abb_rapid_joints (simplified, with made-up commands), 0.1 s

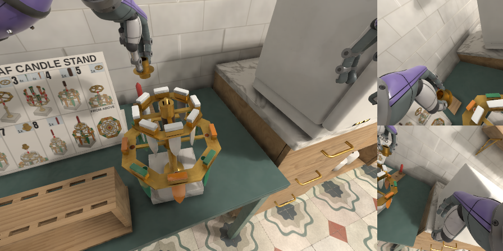R joints 101 52 -23 124 76 -112 38, 460 -221 1074, 0 0 -100, 97 25 0, 41, tips 15 19 124, 23 75 125, 7 75 126, -10 40 66. L joints 129 49 -71 113 69 -95 62, 542 169 1047, 0 0 -100, -100 -6 0, 22, tips 15 -28 124, 24 -65 125, 6 -64 126, -10 -43 56. Torso joints 334. Base. Camera 192 12 1216, 70 10 -71, 14 -99 0
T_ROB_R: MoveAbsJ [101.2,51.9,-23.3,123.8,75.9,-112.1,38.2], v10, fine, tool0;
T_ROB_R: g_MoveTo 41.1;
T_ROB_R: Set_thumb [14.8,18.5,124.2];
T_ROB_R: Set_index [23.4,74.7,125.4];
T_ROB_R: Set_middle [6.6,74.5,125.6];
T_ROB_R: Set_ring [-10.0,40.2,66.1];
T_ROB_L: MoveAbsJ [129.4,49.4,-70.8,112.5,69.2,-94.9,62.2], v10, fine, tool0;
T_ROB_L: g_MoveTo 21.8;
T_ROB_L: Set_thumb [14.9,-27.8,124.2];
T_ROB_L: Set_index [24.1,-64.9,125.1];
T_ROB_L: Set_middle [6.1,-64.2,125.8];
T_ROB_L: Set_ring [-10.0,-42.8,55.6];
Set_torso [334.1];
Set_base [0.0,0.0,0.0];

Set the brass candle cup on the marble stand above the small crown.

T_ROB_R: MoveAbsJ [101.1,52.0,-23.3,123.9,75.9,-112.0,38.2], v10, fine, tool0;
T_ROB_R: Set_thumb [14.8,18.0,124.2];
T_ROB_R: Set_index [23.3,74.9,125.3];
T_ROB_R: Set_middle [6.5,74.3,125.6];
T_ROB_R: Set_ring [-10.0,40.2,66.2];
T_ROB_L: MoveAbsJ [135.1,45.4,-72.4,114.1,71.3,-103.1,74.3], v300, fine, tool0;
T_ROB_L: g_MoveTo 6.7;
T_ROB_L: Set_thumb [16.5,-45.3,119.2];
T_ROB_L: Set_index [22.7,-57.2,123.1];
T_ROB_L: Set_middle [5.9,-55.2,122.2];
T_ROB_L: Set_ring [-9.9,-42.1,56.2];
Set_base [-0.1,-0.3,0.0];
